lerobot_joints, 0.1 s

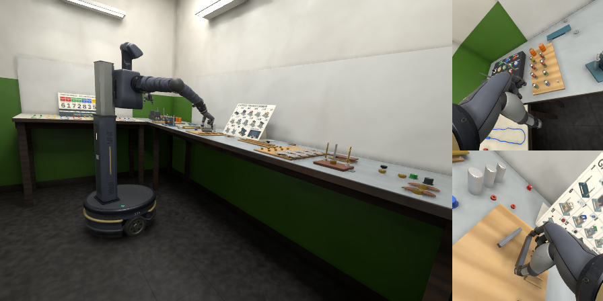R joints 80 89 -96 111 56 -46 47, 488 -460 868, 1 0 -100, 98 -17 1, 54, tips 16 1 125, 15 95 127, 6 45 63, -10 42 57, -22 42 51. L joints 67 90 -53 125 72 -75 45, 454 395 1027, 0 0 -100, -99 -15 0, 62, tips 15 5 125, 15 -99 126, 6 -44 74, -10 -40 66, -21 -39 60. Torso joints 652. Base. Camera -721 -1656 1025, 76 62 -19, 64 -76 8
{"right_j1.pos": 79.8, "right_j2.pos": 88.5, "right_j3.pos": -96.1, "right_j4.pos": 110.7, "right_j5.pos": 56.2, "right_j6.pos": -45.7, "right_j7.pos": 47.4, "right_grip.pos": 56, "right_thumb_x.pos": 15.7, "right_thumb_y.pos": 1.2, "right_thumb_z.pos": 124.5, "right_index_x.pos": 14.7, "right_index_y.pos": 95.5, "right_index_z.pos": 126.5, "right_middle_x.pos": 6.3, "right_middle_y.pos": 44.6, "right_middle_z.pos": 62.8, "right_ring_x.pos": -10.2, "right_ring_y.pos": 41.6, "right_ring_z.pos": 56.5, "right_little_x.pos": -21.8, "right_little_y.pos": 41.6, "right_little_z.pos": 51.4, "left_j1.pos": 67.0, "left_j2.pos": 89.8, "left_j3.pos": -52.9, "left_j4.pos": 124.6, "left_j5.pos": 72.5, "left_j6.pos": -74.7, "left_j7.pos": 45.0, "left_grip.pos": 64, "left_thumb_x.pos": 14.6, "left_thumb_y.pos": 5.5, "left_thumb_z.pos": 124.5, "left_index_x.pos": 14.9, "left_index_y.pos": -99.2, "left_index_z.pos": 125.6, "left_middle_x.pos": 6.2, "left_middle_y.pos": -43.6, "left_middle_z.pos": 74.0, "left_ring_x.pos": -9.8, "left_ring_y.pos": -40.1, "left_ring_z.pos": 65.9, "left_little_x.pos": -21.0, "left_little_y.pos": -38.7, "left_little_z.pos": 59.9, "t1.pos": 652.0, "forward.pos": 0.0, "left.pos": 0.0, "turn_left.pos": 0.0}

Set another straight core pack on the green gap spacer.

{"right_j1.pos": 82.3, "right_j2.pos": 89.7, "right_j3.pos": -92.5, "right_j4.pos": 112.2, "right_j5.pos": 60.9, "right_j6.pos": -50.6, "right_j7.pos": 43.7, "right_grip.pos": 40, "right_thumb_x.pos": 16.2, "right_thumb_y.pos": 18.3, "right_thumb_z.pos": 124.6, "right_index_x.pos": 15.3, "right_index_y.pos": 78.9, "right_index_z.pos": 128.5, "right_middle_x.pos": 6.3, "right_middle_y.pos": 44.4, "right_middle_z.pos": 62.8, "right_ring_x.pos": -10.4, "right_ring_y.pos": 41.7, "right_ring_z.pos": 56.5, "right_little_x.pos": -21.6, "right_little_y.pos": 42.2, "right_little_z.pos": 50.7, "left_j1.pos": 67.0, "left_j2.pos": 89.9, "left_j3.pos": -52.9, "left_j4.pos": 124.6, "left_j5.pos": 72.5, "left_j6.pos": -74.7, "left_j7.pos": 45.0, "left_grip.pos": 64, "left_thumb_x.pos": 14.7, "left_thumb_y.pos": 5.0, "left_thumb_z.pos": 124.5, "left_index_x.pos": 15.0, "left_index_y.pos": -98.8, "left_index_z.pos": 125.5, "left_middle_x.pos": 6.2, "left_middle_y.pos": -43.6, "left_middle_z.pos": 74.1, "left_ring_x.pos": -9.8, "left_ring_y.pos": -40.0, "left_ring_z.pos": 65.9, "left_little_x.pos": -20.8, "left_little_y.pos": -38.7, "left_little_z.pos": 59.9, "t1.pos": 652.1, "forward.pos": 0.0, "left.pos": 0.0, "turn_left.pos": 0.0}
